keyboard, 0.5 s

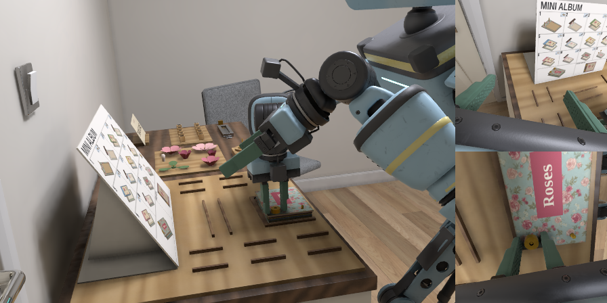R 79 438 975, 0 100 0, 98 0 22, 31. L 3 225 706, -79 58 22, 28 1 96, 110. Base. Camera 482, -2 29 96, 100 7 0

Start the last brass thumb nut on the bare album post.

R> r17 w15 q6
